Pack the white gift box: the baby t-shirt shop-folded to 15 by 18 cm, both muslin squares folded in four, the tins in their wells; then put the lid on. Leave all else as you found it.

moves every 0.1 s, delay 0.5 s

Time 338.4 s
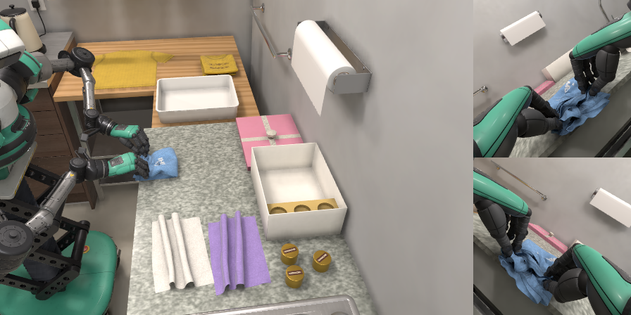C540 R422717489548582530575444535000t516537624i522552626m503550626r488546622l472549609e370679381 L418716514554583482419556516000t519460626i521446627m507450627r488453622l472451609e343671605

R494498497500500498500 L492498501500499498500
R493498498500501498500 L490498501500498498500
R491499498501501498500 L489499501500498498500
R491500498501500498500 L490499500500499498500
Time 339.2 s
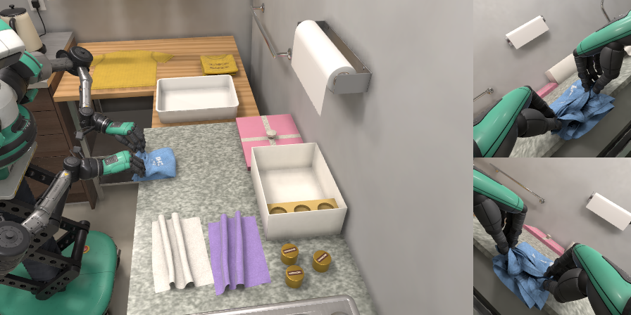C540 R419714487551581530574441534000t516537624i522552626m503550626r488546622l472549609e369678379 L415713515557581483420559515000t518460626i516445627m503452626r488453622l472451609e340671606

R495502498 L494502500500500499500
R497502499500500499500 L496502500
hold
hold
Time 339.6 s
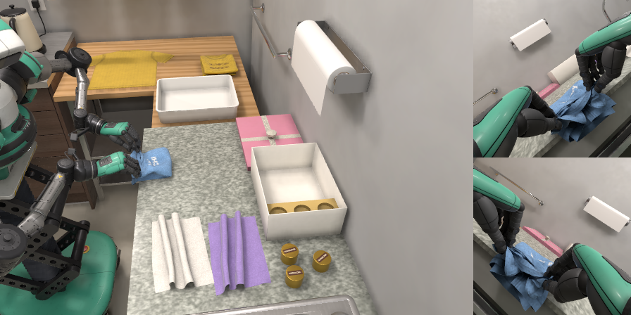C540 R415714486553579530572439533000t516537624i522552626m503550626r488546622l472549609e367679378 L410713515559579484422561514000t518460626i516445627m503452626r488453622l472451609e338672607

hold
hold
hold
hold
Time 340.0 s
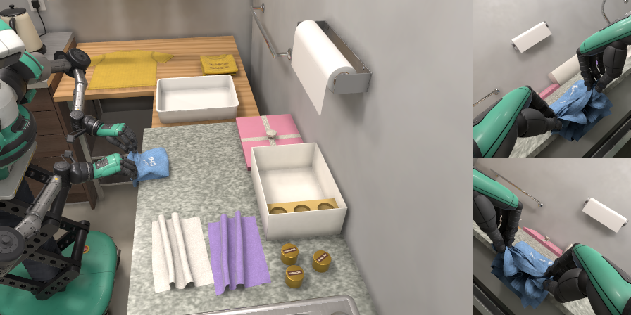C540 R413715485555578531571437533000t516537624i522552626m503550626r488546622l472549609e365679377 L408714515561578484423563514000t518460626i517445627m503452626r488453622l472451609e337673607

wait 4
Rt506543475i496472485m502486492r500501500
R499500500501501499500t503527489i498488495m501500498r499511502l496511503
R498501500502501498500t500490501i500520502m500527501r498530504l496528503
R497501500502500498500t499463501i500537501m500544500r499544501l498540499
R497500500503500498500t499454500i500543499m501540499r500533499l504533495
R497500500504500497500t499465498i498533496m501522498r502518497l504521494
R496501499504500497500t500487498i499514497m500508498r501511497l503511496
R496500499505500496500i499502499m500502499r501507498
